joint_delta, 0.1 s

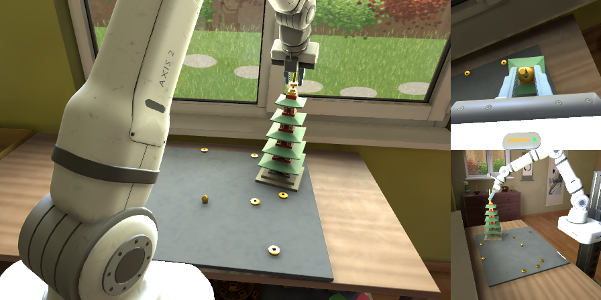R joints 26 27 91 10 30 -17, 674 -284 346, 51 -15 -85, -28 -96 0, 25. Torso joints 486. Base. Camera -159 -167 600, 86 7 -51, 10 -99 2

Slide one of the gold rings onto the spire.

R500504507503489496495 B500500500
